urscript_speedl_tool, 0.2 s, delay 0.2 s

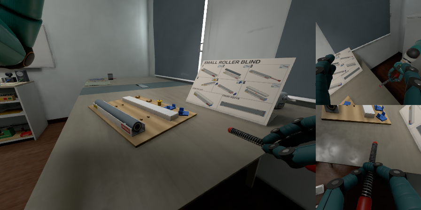R 214 139 181, -21 70 69, 81 -27 52, 0, tips 0 -9 145, 12 -2 142, -12 15 147. L 30 -217 291, 96 27 -1, -7 25 -97, 126, tips 0 75 145, 12 -74 147, -12 -74 147. Base. Head 46 19. Camera 236, 0 32 95, 100 0 0

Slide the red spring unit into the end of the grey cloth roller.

speedl(in_tool([0.175, -0.120, 0.146, 0.29, 0.33, -0.42]), a=5) # right
rq_move(255) # right
set_thumb([0.000, 0.000, 0.000]) # right
set_index([0.000, 0.000, 0.000]) # right
set_middle([0.000, 0.000, 0.000]) # right
speedl(in_tool([0.000, 0.000, 0.000, 0.00, 0.00, 0.00]), a=5) # left
rq_move(0) # left
set_thumb([0.000, 0.000, 0.000]) # left
set_index([0.000, 0.000, 0.000]) # left
set_middle([0.000, 0.000, 0.000]) # left
set_base([0.000, 0.000, 0.00])
set_head([0.00, 0.00])
